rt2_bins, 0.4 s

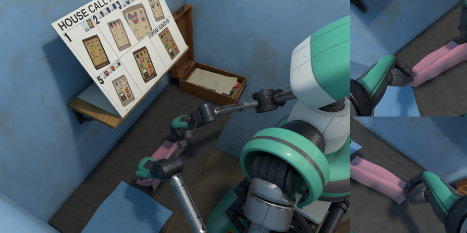R 439 157 94, -2 6 -100, 98 20 -1, 0, tips 16 43 122, 24 54 125, 6 55 124, -10 43 56, -22 42 51. L 395 350 101, 1 -6 -100, -98 -20 0, 0, tips 14 -38 126, 23 -50 125, 5 -49 127, -10 -43 56, -22 -42 51. Base. Camera 33 573 912, 47 -46 -76, -72 -69 -3

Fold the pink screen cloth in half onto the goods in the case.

0 146 133 117 128 128 128 255 128 128 128 128 128 128 128 128 128 128 128 128 128 128 128 146 133 119 128 128 128 255 128 128 128 128 128 128 128 128 128 128 128 128 128 128 128 128 128 128
